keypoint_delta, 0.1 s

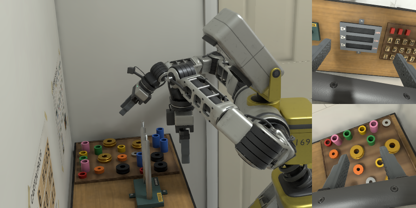R -161 738 1805, -72 69 1, 1 0 100, 54. L 48 623 1221, 0 100 0, 1 0 -100, 110. Base. Camera 945, -2 37 93, 100 5 0

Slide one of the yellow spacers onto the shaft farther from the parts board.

R489551500493499540512499513 L500500500 B500500500
